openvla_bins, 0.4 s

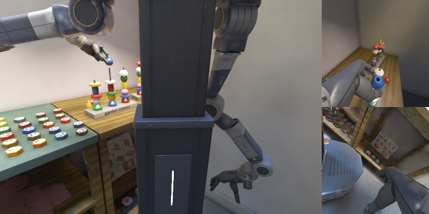R 292 401 771, -1 95 33, -80 -20 56, 96, tips 15 -12 123, 21 106 124, 4 106 125, -13 107 122, -28 104 102. L -271 -239 868, 65 74 14, -15 32 -94, 23, tips 15 -20 124, 15 -70 125, 6 -45 63, -10 -42 56, -22 -42 51. Base. Camera 1172, 1 -95 -32

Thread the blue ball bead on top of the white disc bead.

128 128 128 128 128 128 255 128 128 128 128 128 128 128 128 128 128 128 128 128 128 128 126 145 136 128 128 128 20 128 128 128 128 128 128 128 128 128 128 128 128 128 128 128 128 128 128
